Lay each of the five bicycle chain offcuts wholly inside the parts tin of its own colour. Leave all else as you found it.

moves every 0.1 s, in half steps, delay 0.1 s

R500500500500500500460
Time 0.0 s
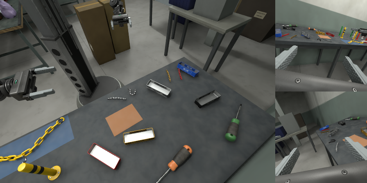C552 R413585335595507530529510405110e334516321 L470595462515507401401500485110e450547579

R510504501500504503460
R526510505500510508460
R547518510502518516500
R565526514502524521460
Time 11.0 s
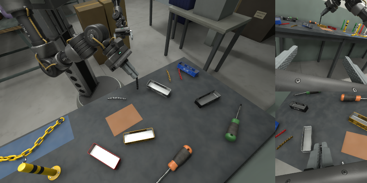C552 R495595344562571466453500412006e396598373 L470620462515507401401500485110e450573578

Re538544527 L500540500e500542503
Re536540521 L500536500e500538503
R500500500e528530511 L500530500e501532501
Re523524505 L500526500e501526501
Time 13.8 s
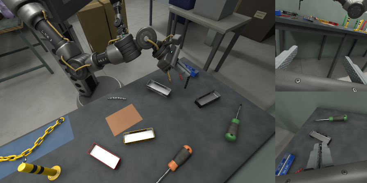C552 R553590338576557469462501407006e440584356 L470632462515507401401500484110e450585579

R612494492496492490500e575426501
R602500494497494492500e572424509
R586512492497494492500e565432522
R568524494499494493500
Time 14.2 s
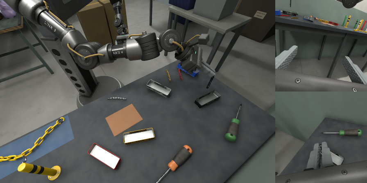C552 R575590336581551471466500406006e455569358 L470632462515507401401500484110e450585579

R542540497499496496500
R524550498499498496500
R506558497499500499500
R491556494
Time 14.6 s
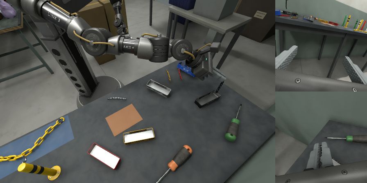C552 R583598335583548473469500405006e461562363 L470632462515507401401500485110e450585579

R480556492
R473552487
R469548483
R466546480
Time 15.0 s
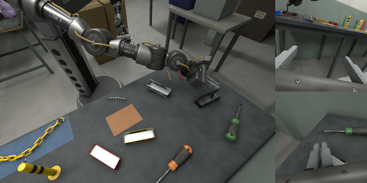C552 R580608333583548472468500405006e459566363 L470632462515507401401500485110e450585579

R467540482
R470534485
R479524490
R487516493
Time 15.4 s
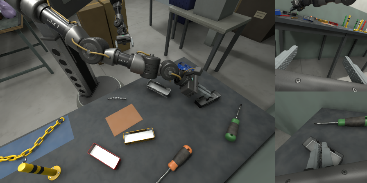C552 R573617329583548472468500405006e452573360 L470632462515507401401500485110e450585579

hold
R499502499
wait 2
R500500500500500500518
hold
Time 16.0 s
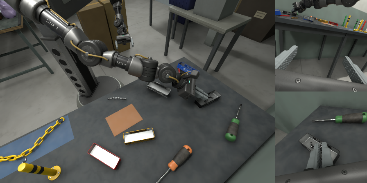C552 R572619329583548472468500405006e452573359 L470632462515507401401500485110e450585579

hold
hold
hold
hold
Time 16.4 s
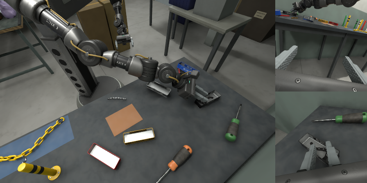C552 R572619329583548472468500405024e452573359 L470632462515507401401500485110e450585579

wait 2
R494486511500502500524
R487474527501506501500
R481466545503514506500e473540516
R475466557506522508500e483536531
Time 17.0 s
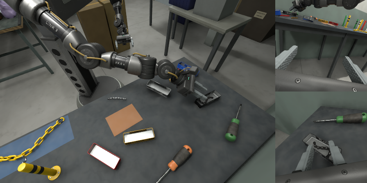C552 R569614333581550469464501407048e448578360 L470632462515507401401500485110e450585579

R474474564509530511500e495524542 L500500500
R471482567510534513500e510512547
R469488565510538513500
R469492565509538514500
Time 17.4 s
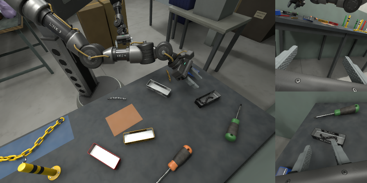C552 R563610346568558456444503417048e449582368 L470632462515507401401500485110e450585579

R468494570510538515500
R467498571510536515500
R465508575507532513500
R467518577506528511500
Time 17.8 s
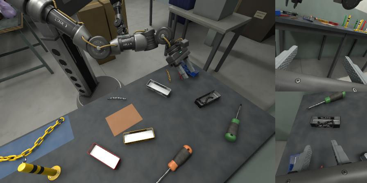C552 R557610361551567446426502433048e455578377 L470632462515507401401500485110e450585579

R472522565504518507500
R481522548501510504500
R489514526
hold
